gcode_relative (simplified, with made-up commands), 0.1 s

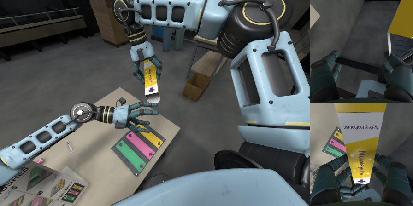R 474 -134 1299, -23 -20 -95, -29 -92 27, 46, tips 19 -31 131, 19 31 131, -19 31 131, -19 -31 131. L 327 -81 1219, -27 -92 -29, 1 -30 95, 101, tips 18 59 131, 19 -58 131, -19 -59 131, -19 59 131. Base. Head -20 50. Camera 127 -26 1566, 60 -22 -77, -34 -94 0

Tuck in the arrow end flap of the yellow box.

T1 G91 G1 X0.0 Y0.0 Z0.5 A0.0 B0.0 C0.0 S31.0
T2 G91 G1 X-2.6 Y0.5 Z4.1 A1.0 B3.4 C1.1 S101.6
